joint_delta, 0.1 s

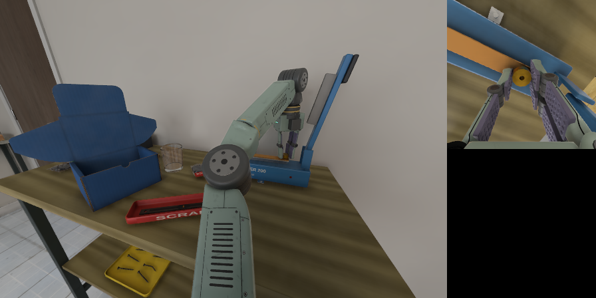R joints -16 121 75 46 74 116 -58, 798 -132 1180, 6 -6 -100, 31 -95 8, 24. Torso joints 616. Base. Camera 248 14 1387, 93 15 -35, 16 -99 0

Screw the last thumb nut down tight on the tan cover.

R488502501515488490775492 B500500500
